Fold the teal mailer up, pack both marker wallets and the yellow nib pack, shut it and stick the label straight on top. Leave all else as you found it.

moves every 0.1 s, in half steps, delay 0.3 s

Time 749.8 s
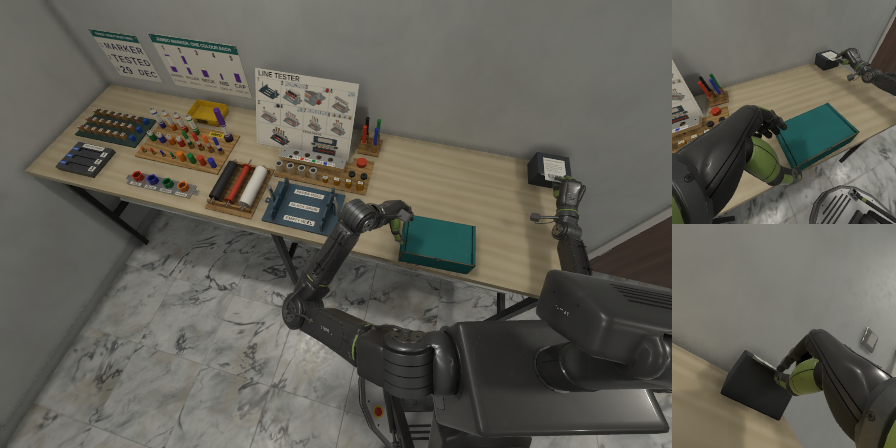C560 R699727422523547585513412545000t515539624i517552626m506543565r490541558l479540553e672717296 L546689354548585480464499407067t514494625i521412626m504412626r487411622l473409609e474698297

R497478484m500501499r500501499l500501499
R498474486
R496472489
R496466489
R498456488
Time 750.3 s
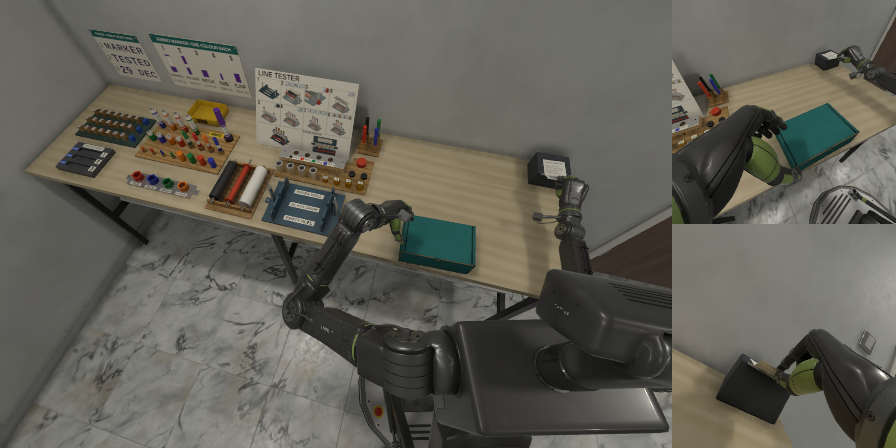C560 R699723420523547585513412546000t515540624i517551625m506545563r490542556l478542551e671719294 L546689354548585480464499407067t514494625i521412626m504412626r487411622l473409609e474698297

R498448486
R493444483500498500500
R472444477498490499500
R450448467496480499500
R435458459494470500500
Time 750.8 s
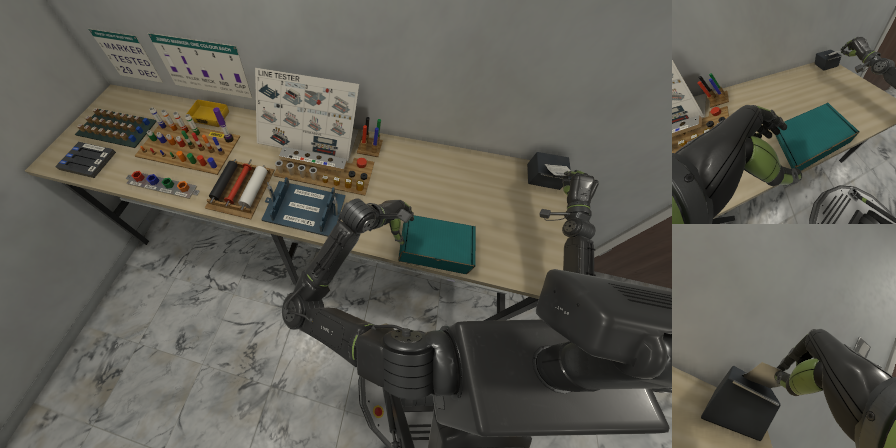C560 R698712417522548585513412546000t515540624i517551625m506545563r490542556l478542551e667721293 L546689354548585480464499407067t514494625i521412626m504412626r487411622l473409609e474698297

R426470456494464500500
R423482455493462498500e572478449
R421490455493462498500
R419494456496462499500
R420498458496462499500
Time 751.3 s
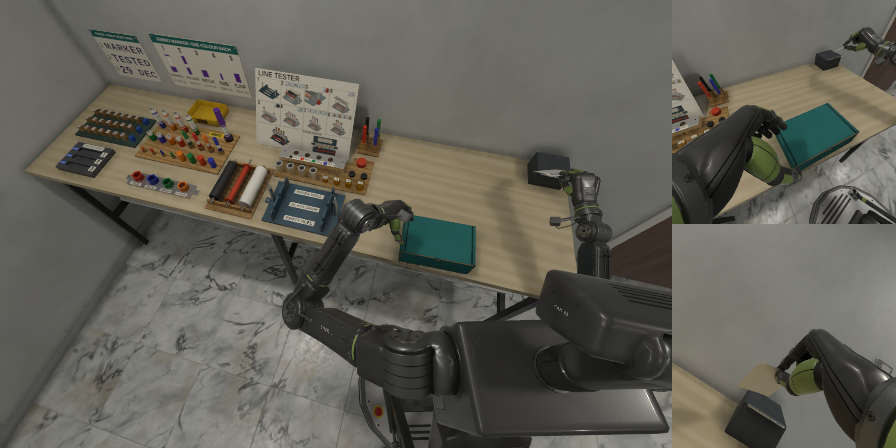C560 R682702407502552586501414552000t515540624i517551625m506545563r490542556l478542551e674721284 L546689354548585480464499407067t514494625i521412626m504412626r487411622l473409609e474698297

R424500458498462499500
R428500463498464499500
R433502464496468499500e599362516
R434502462498468499500e573372526
R433500460498466501500
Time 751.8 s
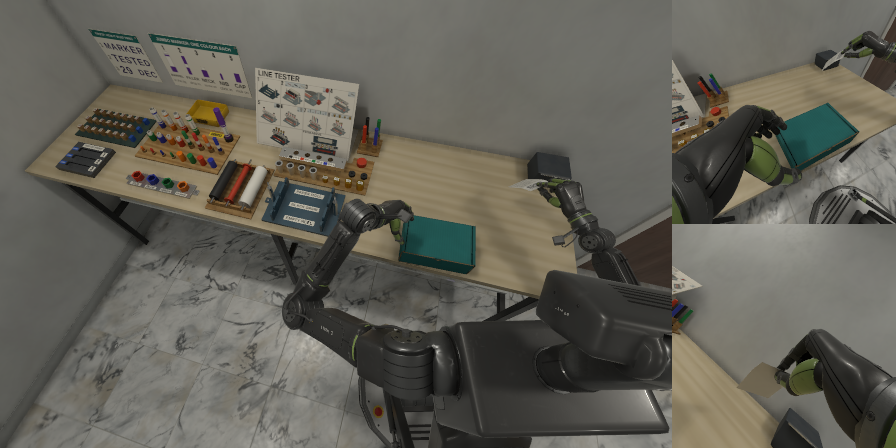C560 R660701395475555579480417552000t515540624i517551625m506545563r490542556l478542551e696708273 L546689354548585480464499407067t514494625i521412626m504412626r487411622l473409609e474698298

R426496458498464501500
R424492456500464500500
R419490456501462502500
R418490458501462504500
R419490460501464504500
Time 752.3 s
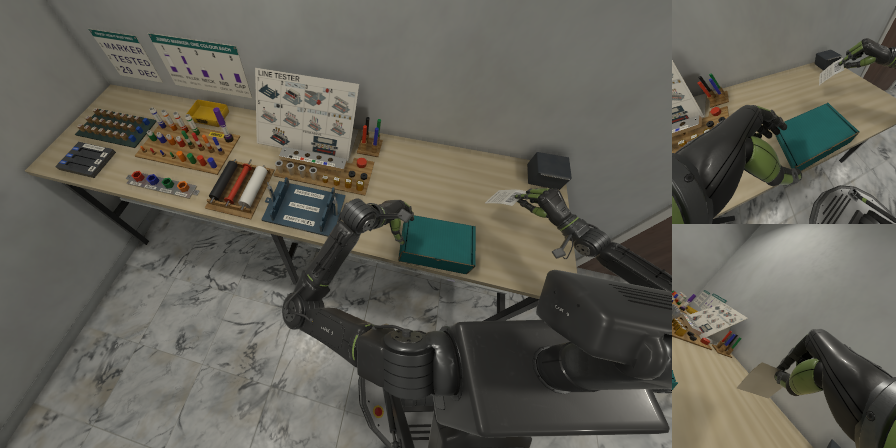C560 R640702384452557567464418545000t515540624i517551625m506545563r490542556l478542551e712679280 L546689354548585480464499407067t514494625i521412626m504412626r487411622l473409609e475698298

R417492461501464504500
R417496463502464506500
R417502463503464510500
R420508464504466511500
R420508464502466512500
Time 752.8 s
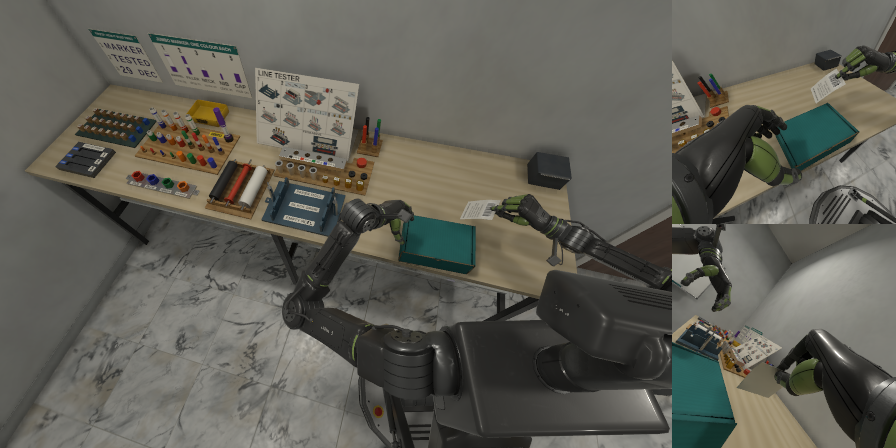C560 R617699373430554547454416529000t515540624i517551625m506545563r490542556l478542551e711675289 L546689354548585480464499407067t514494625i521412626m504412626r487411622l473409609e474698298

R420508464502466512500
R432508469503472510500
R463502482502486506500
hold
R501498498
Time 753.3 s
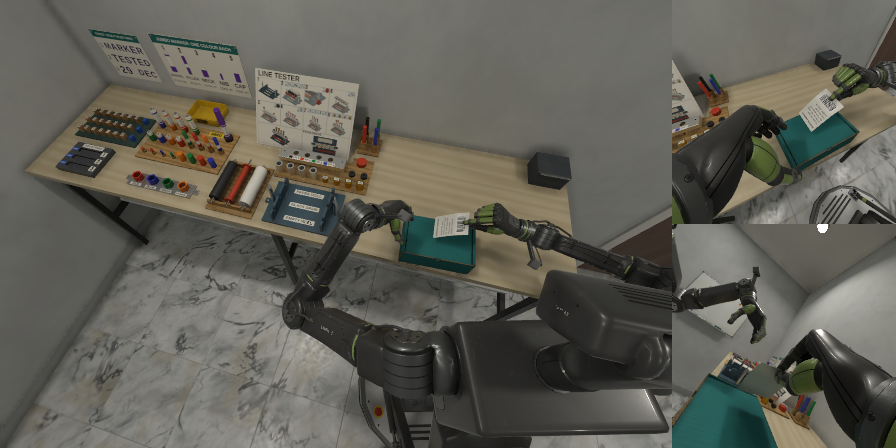C560 R594702362414545522457411512000t515540624i517551625m506545563r490542556l478542551e702681303 L546689354548585480464499407067t514494625i521412626m504412626r487411622l473409609e474698298

R501498498
hold
L501500498
R494508500492504500500 L513514500
R488522502482508503500t502508498r500501500 L530532501
